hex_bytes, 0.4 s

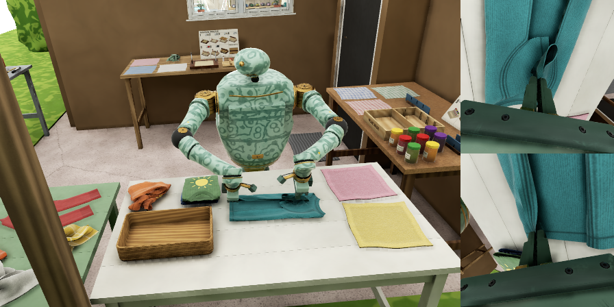R -34 903 1250, -2 86 51, -2 51 -86, 2. L 237 872 1204, -2 95 32, 0 -32 95, 4. Base. Camera 1736, -2 48 88, 100 5 0

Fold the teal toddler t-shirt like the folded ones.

80187C8018C18007FAFFF7FF6CC8C27748087FFF2F800800800
